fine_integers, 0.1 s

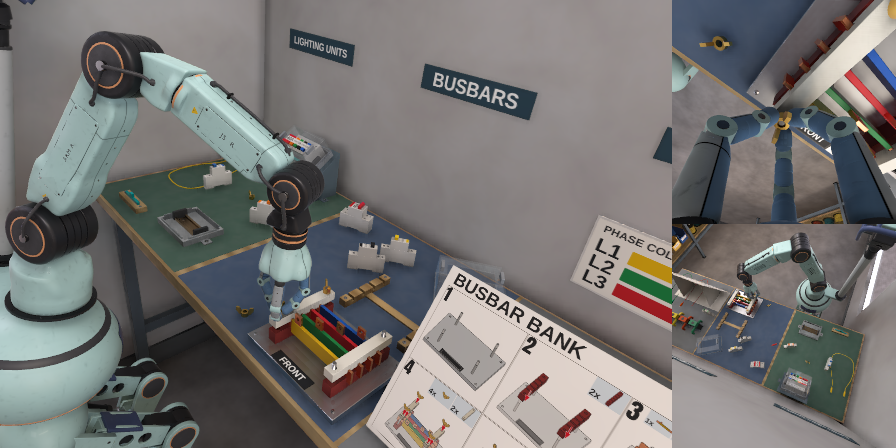R 226 -401 88, -7 3 -100, 19 -98 -4, 11, tips 0 -14 147, 10 5 145, -13 7 146. Base. Camera -172 -923 654, 61 61 -50, 74 -66 9
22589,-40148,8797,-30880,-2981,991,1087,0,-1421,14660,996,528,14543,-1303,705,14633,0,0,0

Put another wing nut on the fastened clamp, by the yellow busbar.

22589,-40071,8693,-30868,-3084,996,1258,0,-1631,14663,1206,597,14549,-1504,772,14641,0,-1,1
